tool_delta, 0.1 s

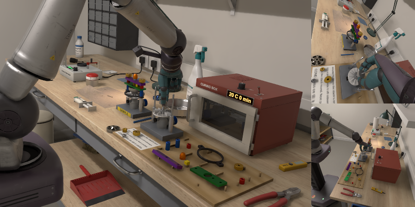R 49 326 1055, 0 100 0, 7 0 100, 18, tips 14 29 124, 24 63 125, 6 62 125, -10 43 56, -22 42 51. Base. Camera 456, 2 31 95, 100 -7 0

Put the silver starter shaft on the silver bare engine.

R501501509501499500485t500511497i498495498m500495498r500500500l501499500 B500500500
